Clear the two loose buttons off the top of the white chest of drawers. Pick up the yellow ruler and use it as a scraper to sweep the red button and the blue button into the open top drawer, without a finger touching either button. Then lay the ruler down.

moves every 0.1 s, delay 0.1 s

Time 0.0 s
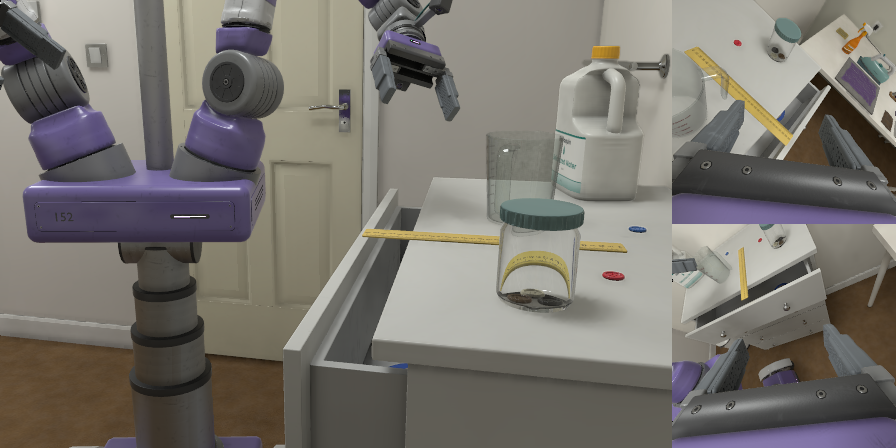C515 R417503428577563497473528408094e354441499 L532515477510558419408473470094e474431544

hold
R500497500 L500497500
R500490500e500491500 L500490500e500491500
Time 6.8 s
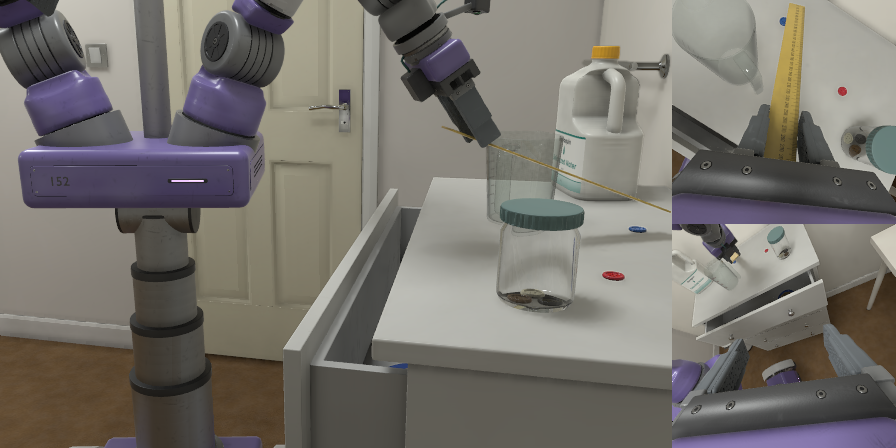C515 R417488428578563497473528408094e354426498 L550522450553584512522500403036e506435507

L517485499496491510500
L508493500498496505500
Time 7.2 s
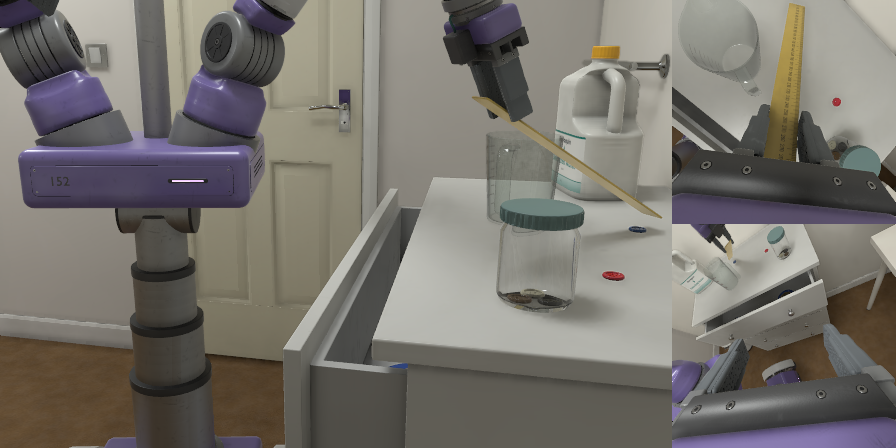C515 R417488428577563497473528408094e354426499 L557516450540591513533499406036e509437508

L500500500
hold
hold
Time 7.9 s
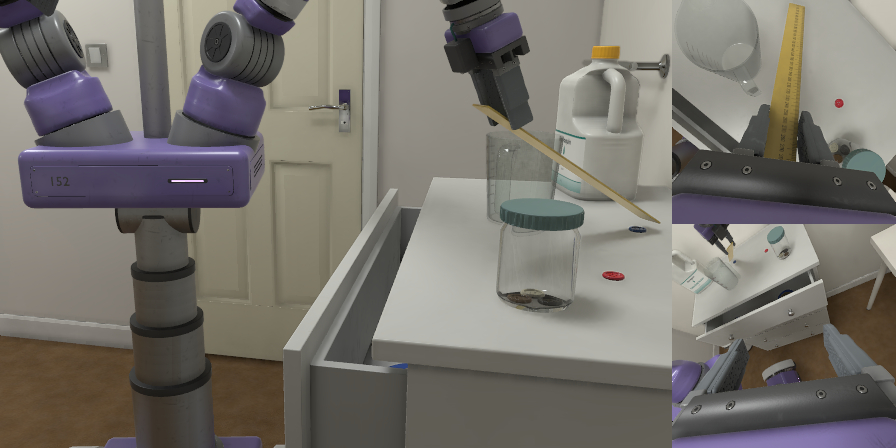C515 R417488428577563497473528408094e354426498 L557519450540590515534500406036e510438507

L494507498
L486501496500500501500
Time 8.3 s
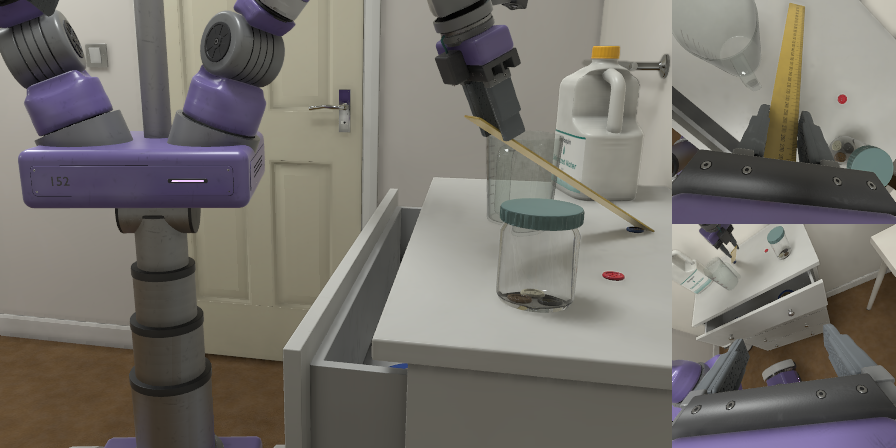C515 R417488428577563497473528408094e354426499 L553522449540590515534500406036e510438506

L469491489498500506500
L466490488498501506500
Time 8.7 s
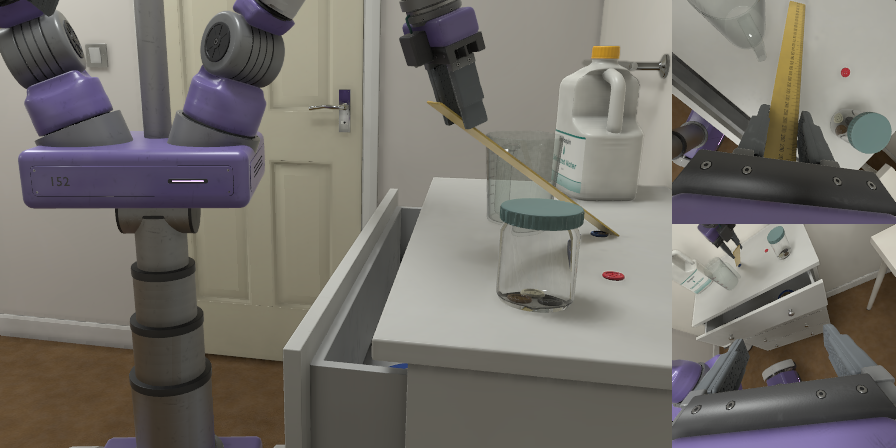C515 R417488428577563497473528408094e354426498 L539517444533594512534500406036e507437506

L464490486498500507500
L465490487498500507500
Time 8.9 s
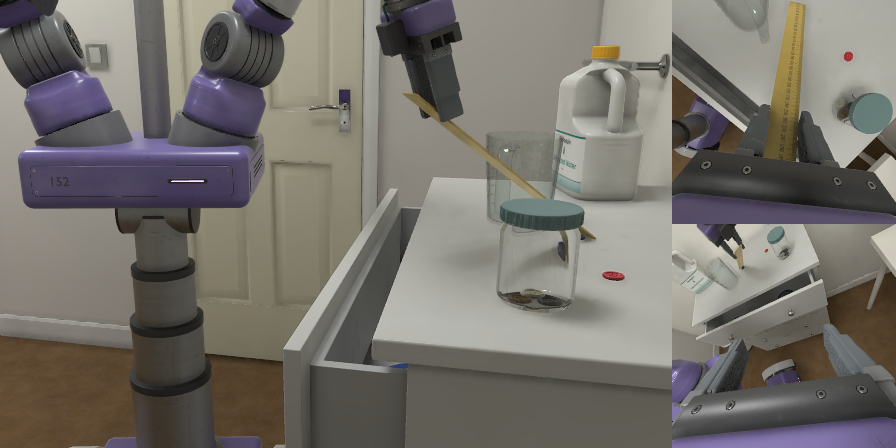C515 R417488428577563497473528408094e354426499 L531515441530595511534500406036e506436505

L464490487498500507500
L464490487498500507500
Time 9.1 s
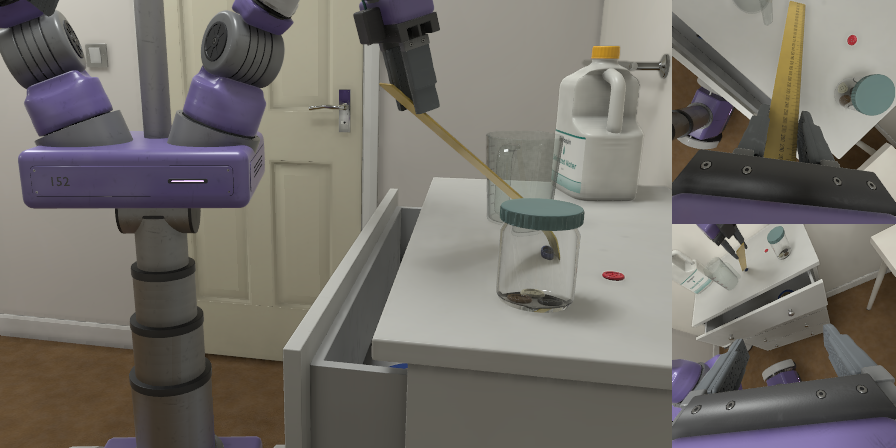C515 R417488428577563497473528408094e354426499 L524513438526596510534500406036e504435504

L464491487498500507500
L464491486497500507500
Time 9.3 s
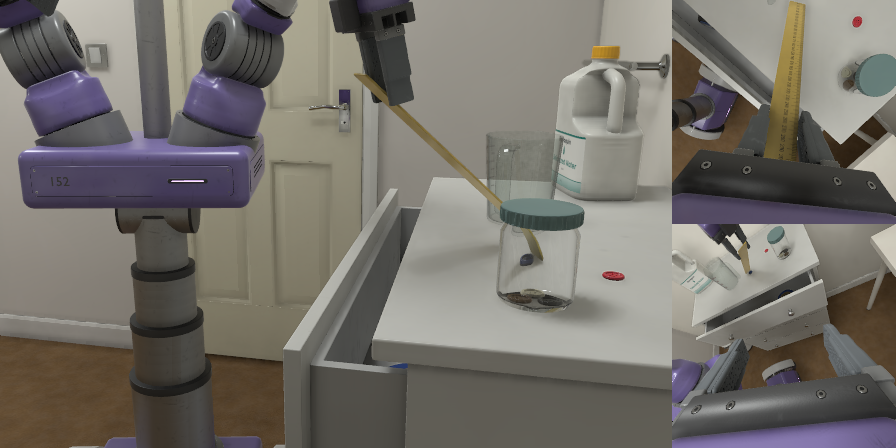C515 R417488428577563497473528408094e354426499 L516510435522597508534501406036e503435503

L463491486497500507500
L464491487498500508500
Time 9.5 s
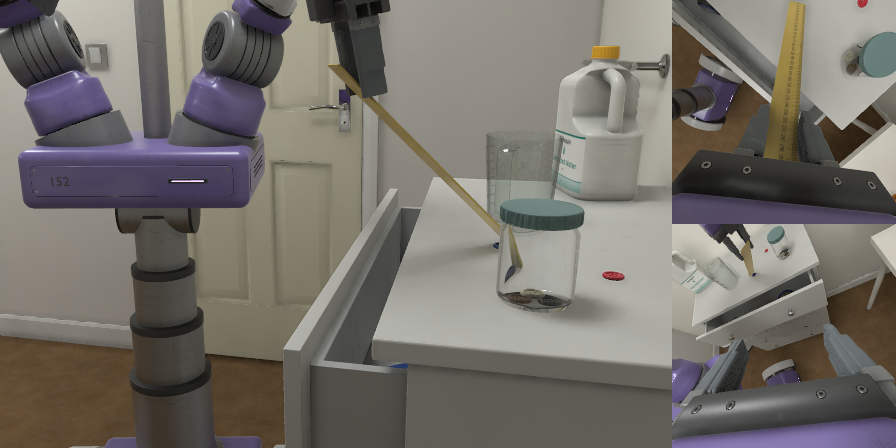C515 R417488428577563497473528408094e354426499 L508508432518598507534500406036e501434502

L464491487498500508500
L463492486497500508500
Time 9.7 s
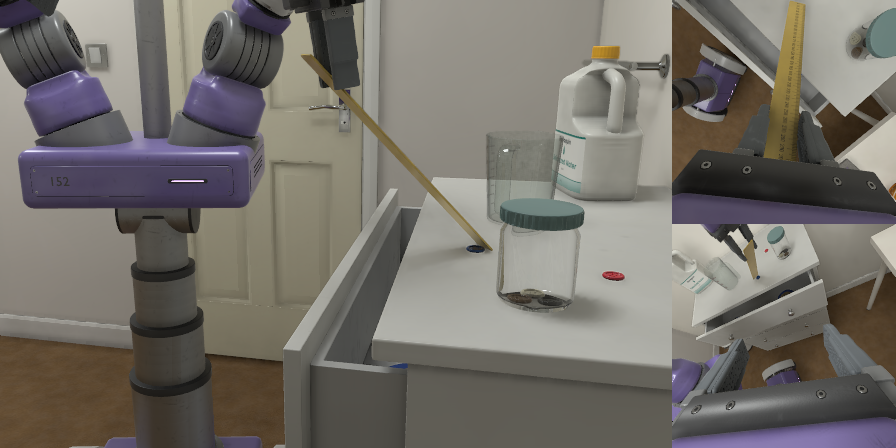C515 R417488428577563497473528408094e354426499 L500506430514599506534501406036e500434500

L464493486497500508500
L465493487497500508500e498504491
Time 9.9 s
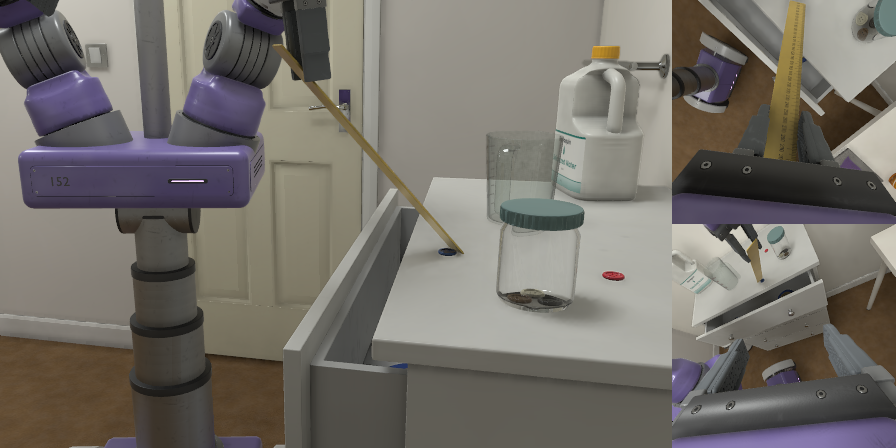C515 R417488428577563497473528408094e354426499 L492504427510599504534500406036e498435498

L469494489497500507500
L475494490498500506500
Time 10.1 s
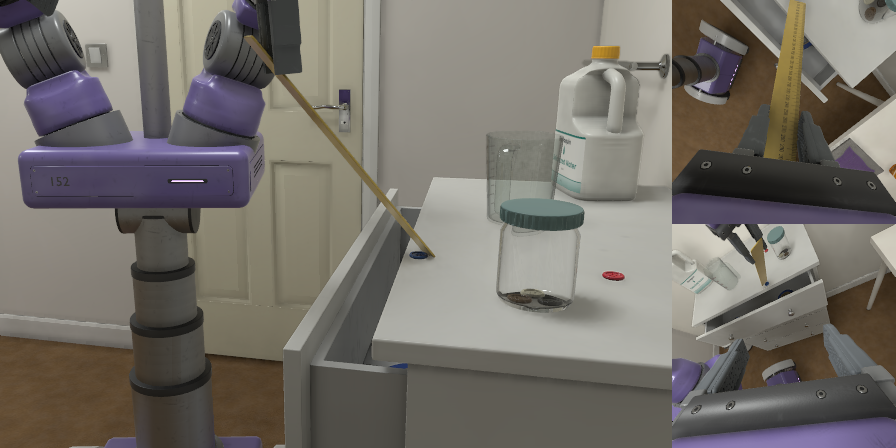C515 R417488428577563497473528408094e354426499 L485502424506600502534500406036e497435496

L482492492
L489488495
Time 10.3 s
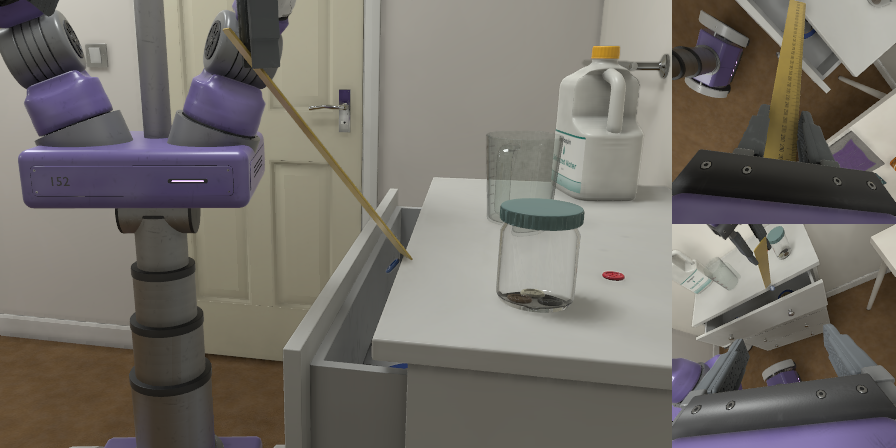C515 R417488428577563497473528408094e354426499 L480501422503600502534501406036e496436494

L502486499499502499500
L513487503500505495500
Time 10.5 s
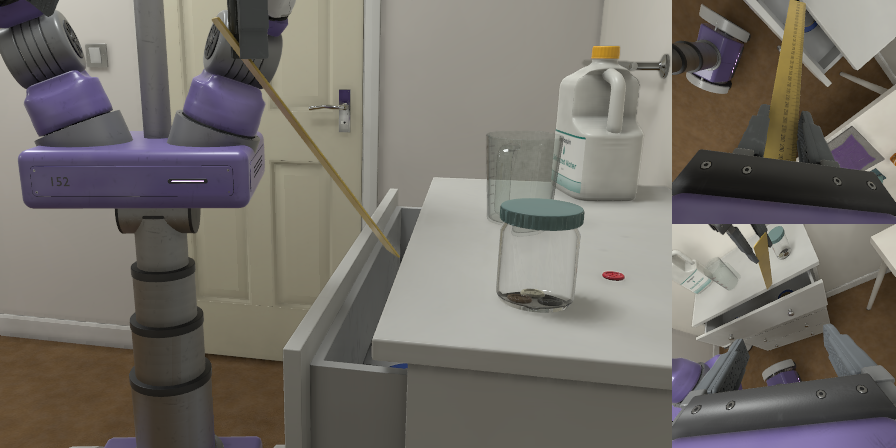C515 R417488428577563497473528408094e354426499 L478498422502600501534501406036e496436494

L525494505501507491500
L535503505501510489500
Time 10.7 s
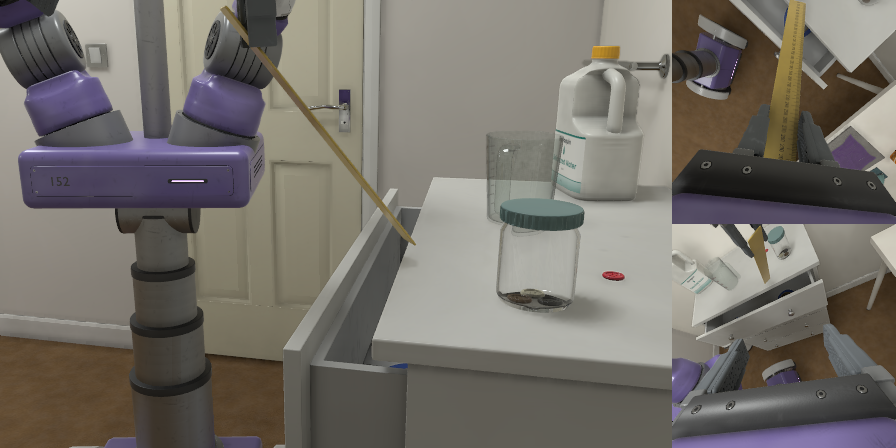C515 R417488428577563497473528408094e354426499 L482495422506600501529499404036e495435494

L543512505501512488500
L547518505501513487500
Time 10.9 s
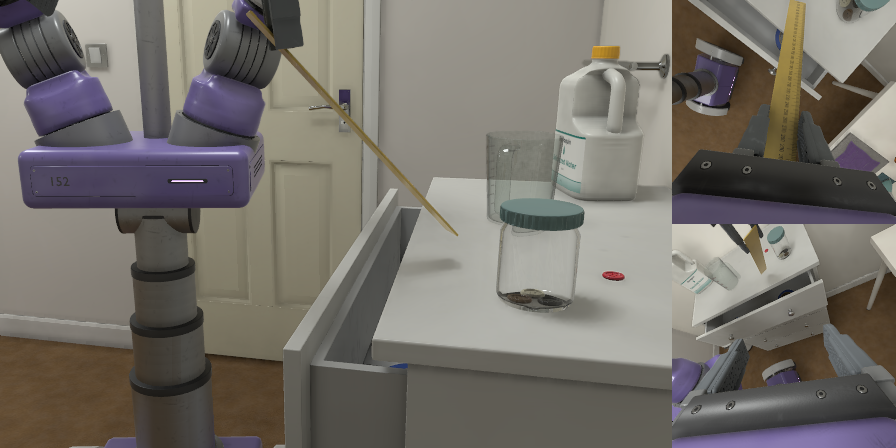C515 R417488428578563497473528408094e354426499 L490497423515599501521497402036e496435496

L549523506502514486500
L549527505502515487500
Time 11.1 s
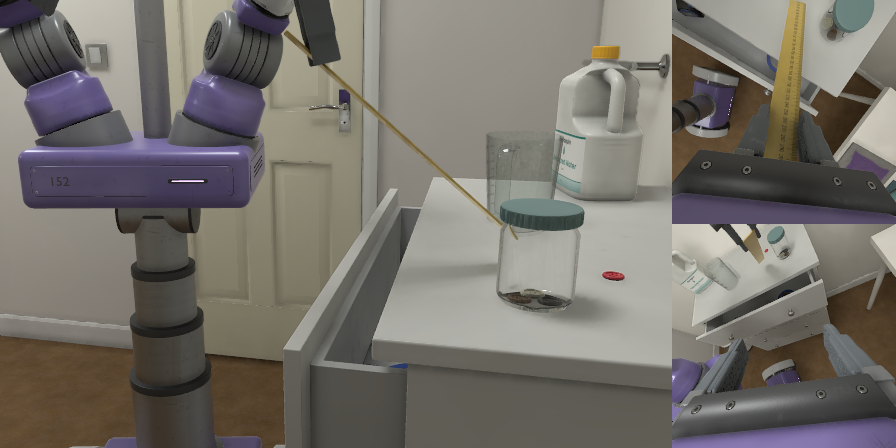C515 R417488428577563497473528408094e354426499 L501501425525597499511497401036e498434498

L547528504502514489500
L543526504502513490500
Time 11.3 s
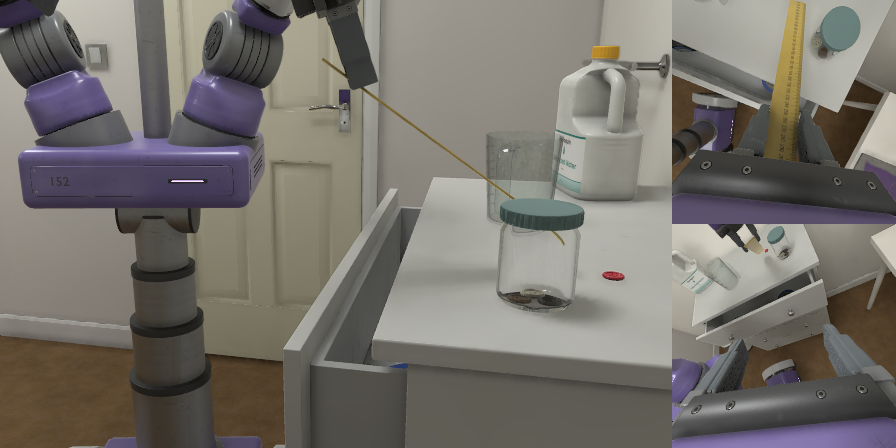C515 R417488428578563497473528408094e354426499 L512507426534594498499498400036e500435499

L532521504501510493500
L521515503500507496500
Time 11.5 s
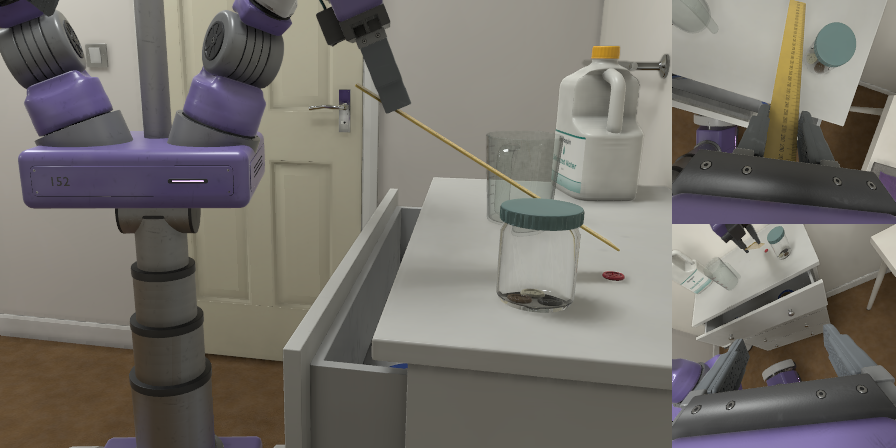C515 R417488428577563497473528408094e354426499 L520513426540592496490500401036e502436500

L510508501500503498500
hold
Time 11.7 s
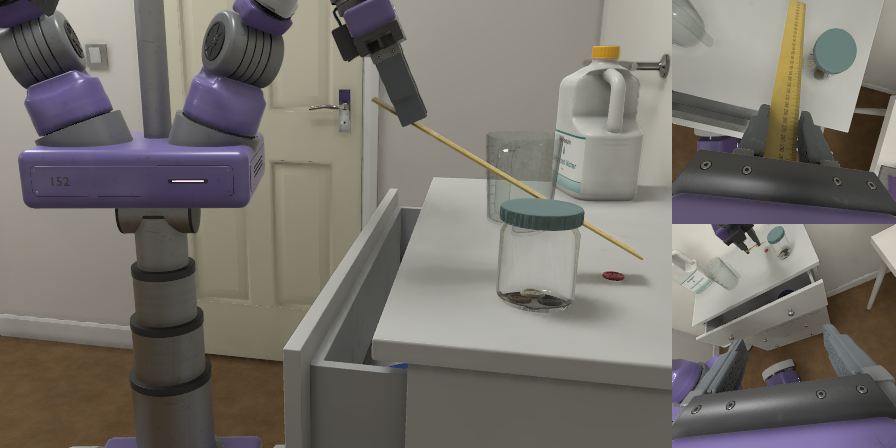C515 R417488428577563497473528408094e354426499 L524516427541591494486500401036e503436501

L500500500500500499500
Le503502501
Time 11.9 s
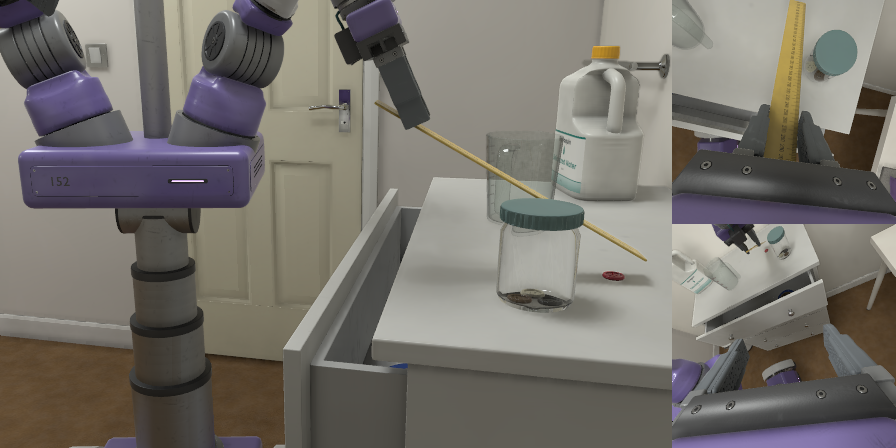C515 R417488428577563497473528408094e354426499 L524516427542591494486500401036e503436500

hold
hold
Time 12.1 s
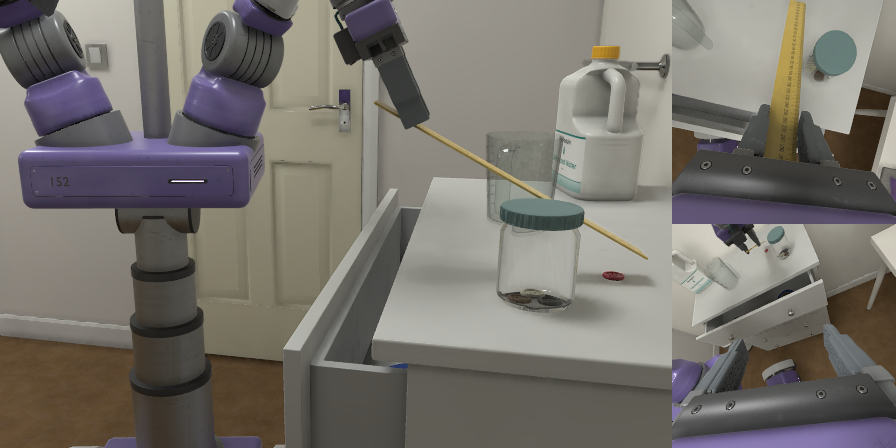C515 R417488428577563497473528408094e354426498 L524516427542590494485500401036e504437501

L500506499500500501500
L500512500500500502500
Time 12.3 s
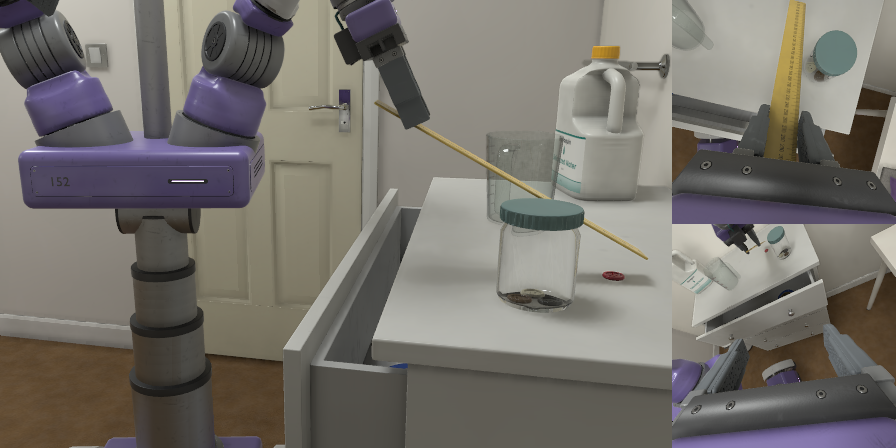C515 R417488428577563497473528408094e354426499 L524516427542591494485500401036e504437501

L501515500500500502500
L500514500
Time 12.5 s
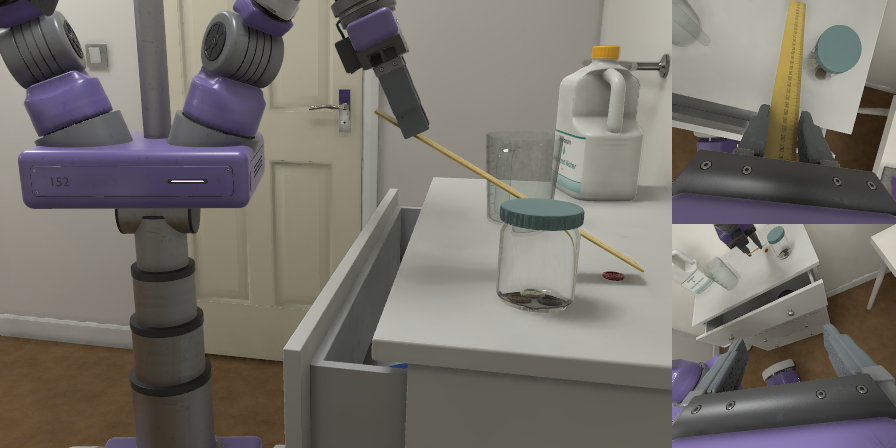C515 R417488428577563497473528408094e354426499 L524519427540591494485500401036e505438500

L494508501
L485502502
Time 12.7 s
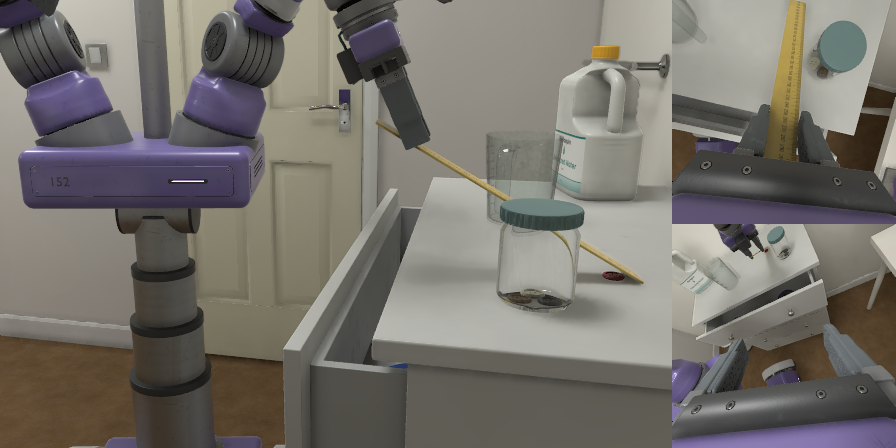C515 R417488428577563497473528408094e354426499 L524522427541591494486500401036e505439499

L478499503501500503500
L473499504
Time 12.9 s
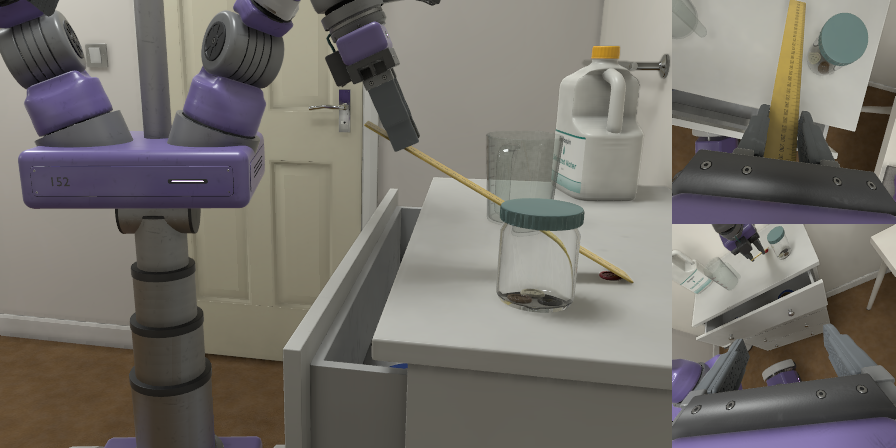C515 R417488428577563497473528408094e354426499 L520522427541591494485500401036e504438499

L467499505501500503500
L464498505501500503500
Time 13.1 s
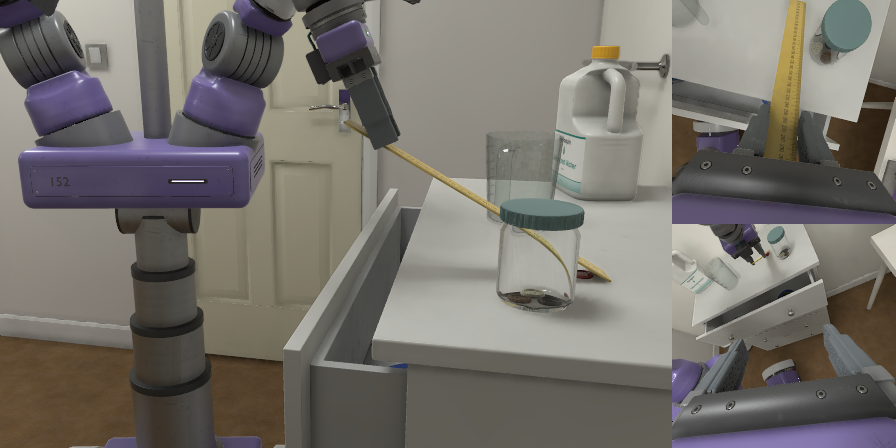C515 R417488428577563497473528408094e354426499 L514522428540591494485500401036e503437499

L462497506501500503500
L462498506501500503500
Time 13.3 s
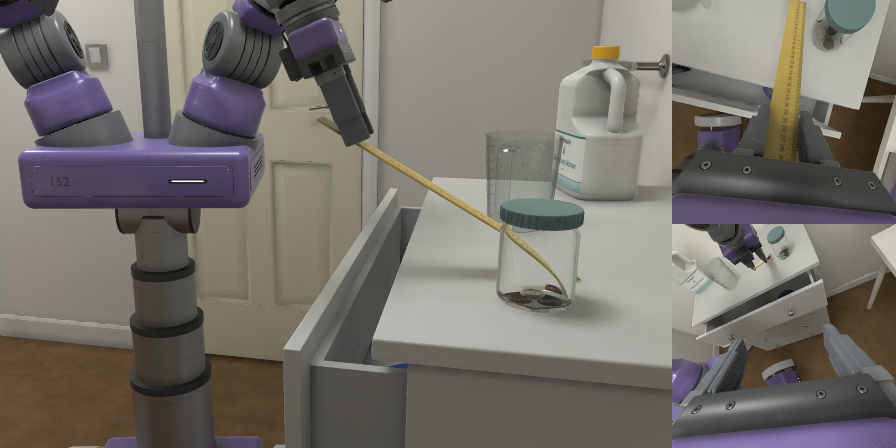C515 R417488428577563497473528408094e354426499 L506521430539592495485500401037e501436499

L463498505500500503500
L463498505500500503500
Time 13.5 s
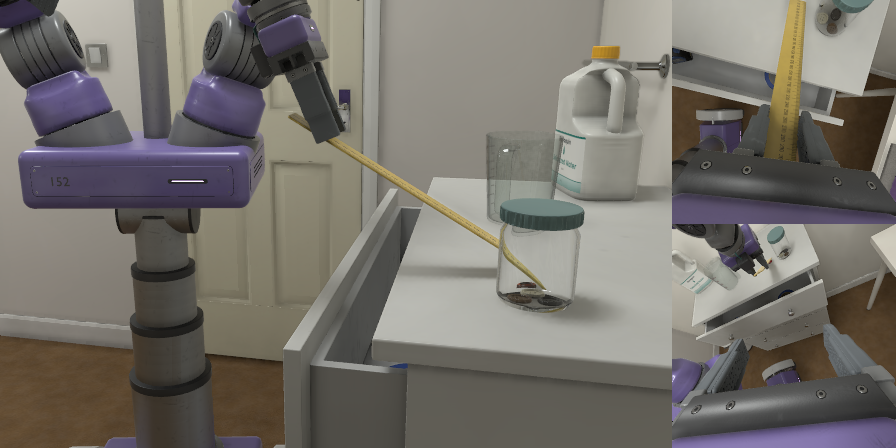C515 R417488428577563497473528408094e354426499 L498520431538592495486500401036e499435498

L463498505501500503500
L462498505501500503500
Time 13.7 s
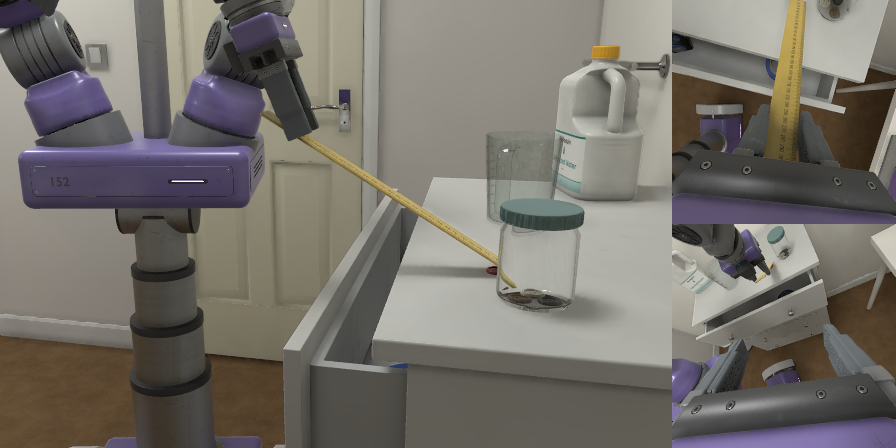C515 R417488428577563497473528408094e354426499 L490520432536593495486500401037e497434498

L463498505
L463497505500500503500e493501492
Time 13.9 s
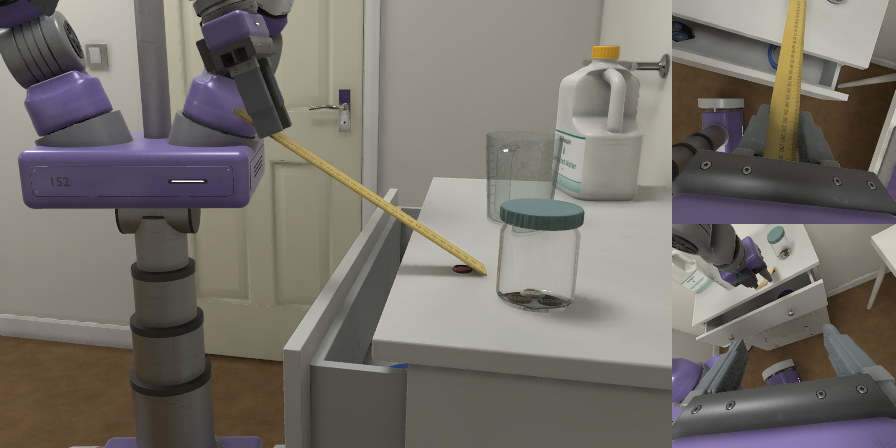C515 R417488428577563497473528408094e354426499 L482519433535593495485500401036e495434496

L464497505e494502491
L465498505501500503500
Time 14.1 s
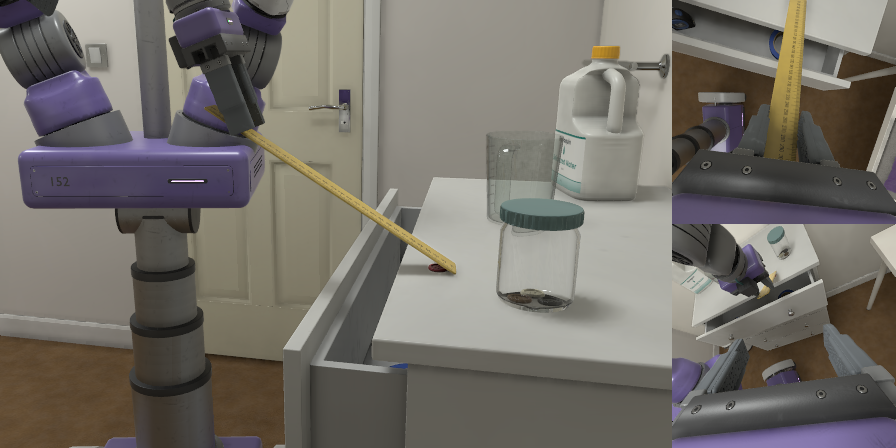C515 R417488428577563497473528408094e354426499 L474519434534594495486500401036e493434495

L469498505
L474498504
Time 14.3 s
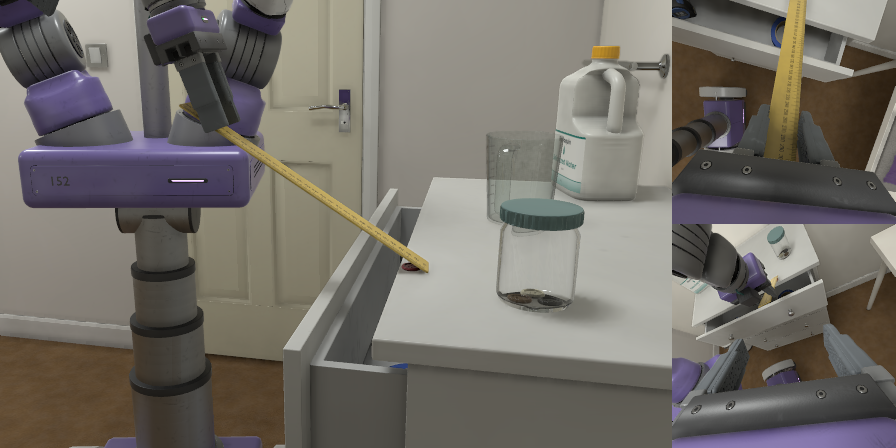C515 R417488428577563497473528408094e354426498 L466518435533594496486501401036e491434492

L482494502500500502500
L488490501
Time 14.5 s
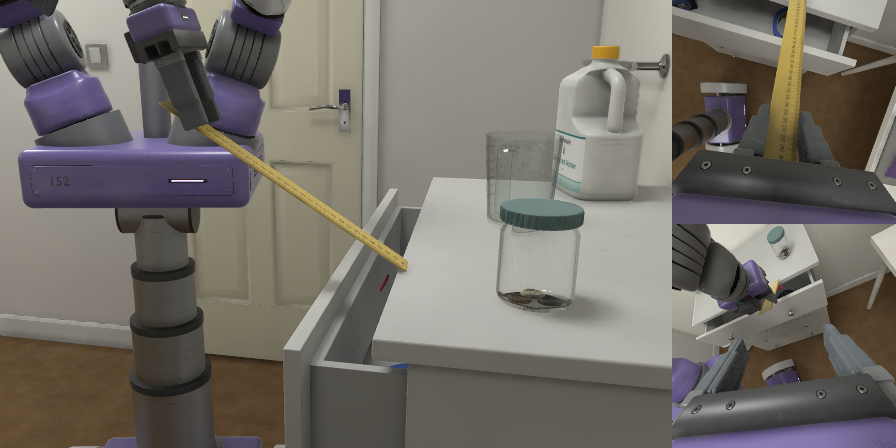C515 R417488428577563497473528408094e354426498 L461518436532595496486501401036e489434491

L494492501
hold
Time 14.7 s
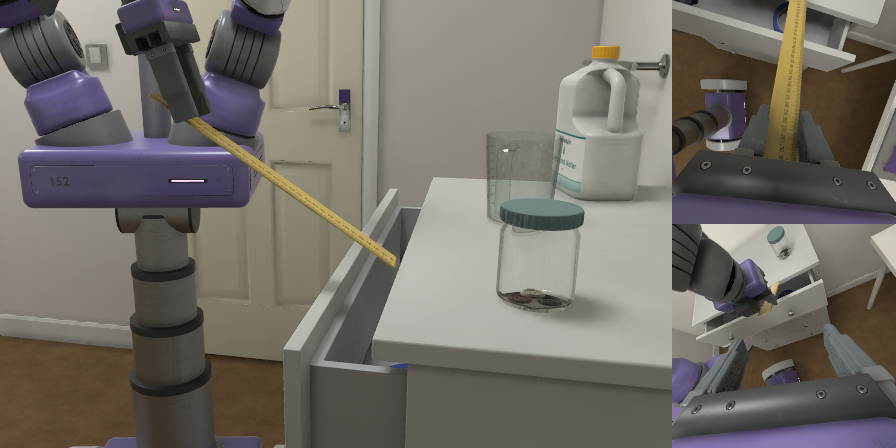C515 R417488428577563497473528408094e354426498 L459515436531595496486500401036e488434491

L501500500500500499500
hold
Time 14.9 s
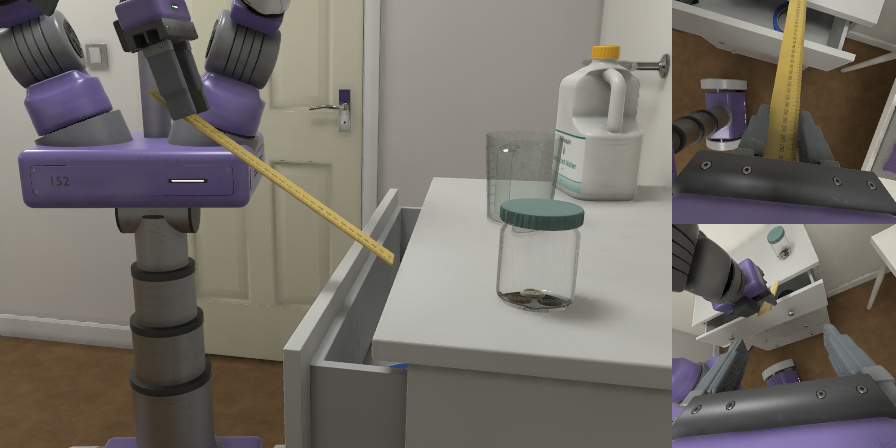C515 R417488428577563497473528408094e354426498 L459515437531595496486500401036e488433491

L501499500
L505497501500500498500
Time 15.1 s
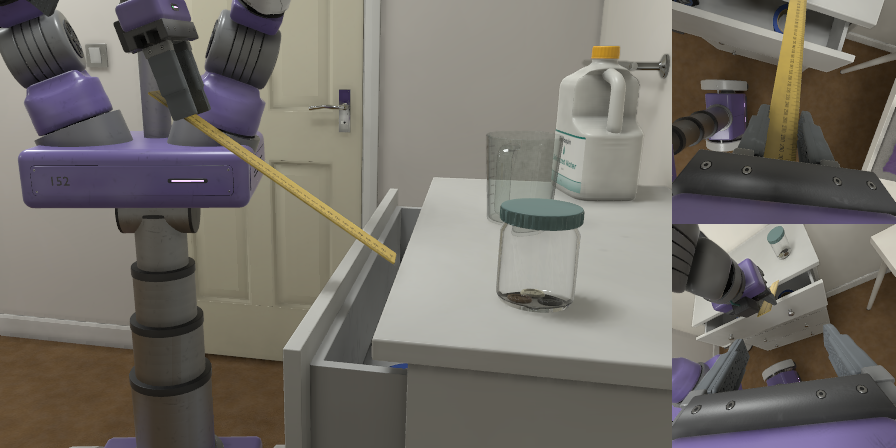C515 R417488428577563497473528408094e354426498 L459515437532595496486500401036e488433491

L512496501499500495500
L525503502498501491500
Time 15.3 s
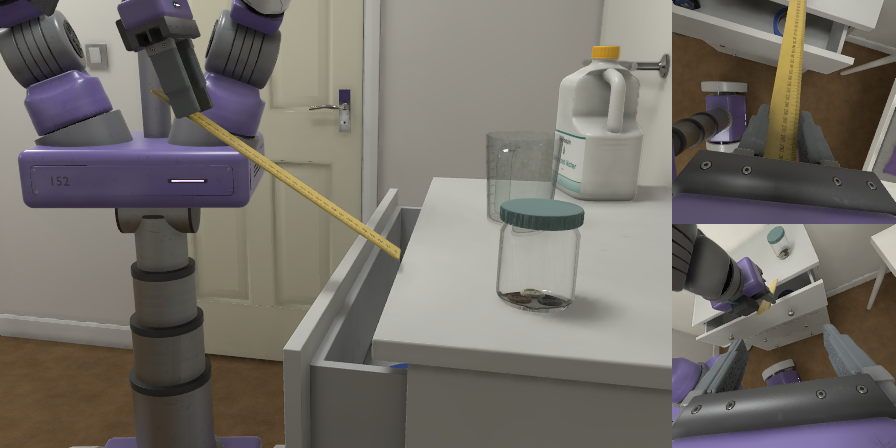C515 R417488428577563497473528408094e354426498 L461514437534594496486501401036e488433492

L537512503498501487500
L547521504498501485500
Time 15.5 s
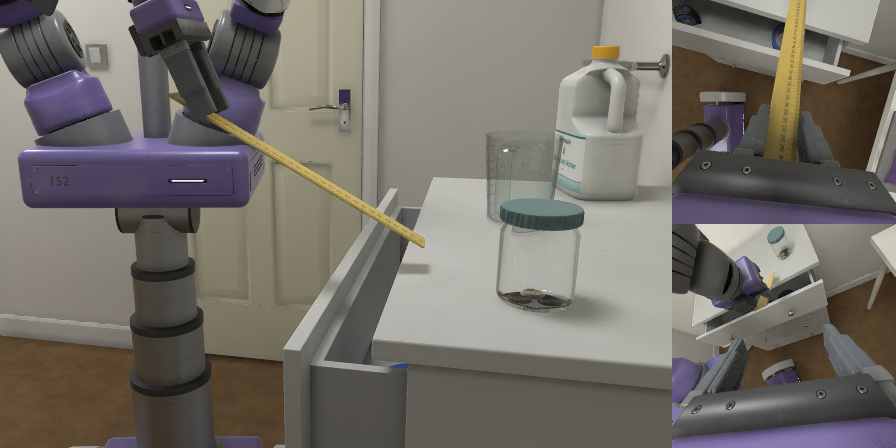C515 R417488428578563497473528408094e354426498 L467515437541591494485500401036e488432493

L551527504498501484500
L552531505498501484500e511511493
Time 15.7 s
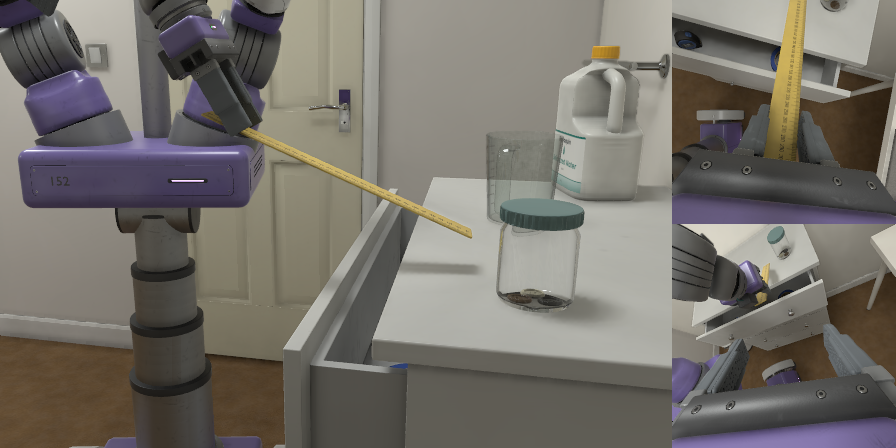C515 R417488428577563497473528408094e354426498 L478521438551586492484500401036e489433493

L551532506497501486500e512514491
L550533508497502487500e512515490
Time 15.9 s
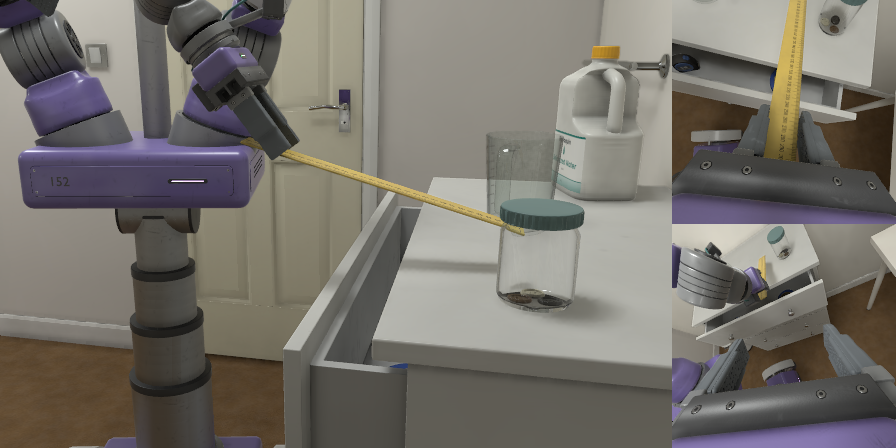C515 R417488428577563497473528408094e354426499 L489528439561579490483501401036e491435491

L549534509498502488500
L546535510498502489500
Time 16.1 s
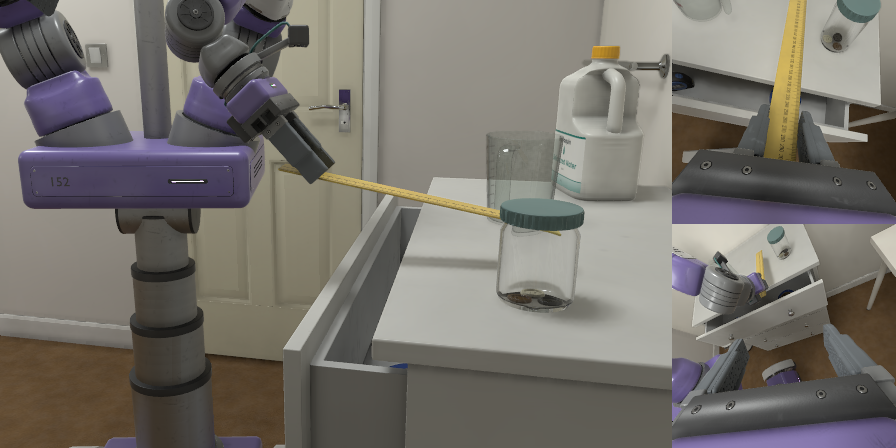C515 R417488428577563497473528408094e354426499 L500535441568573488482500402036e494438489

L543535510498502490500
L536532510498501491500
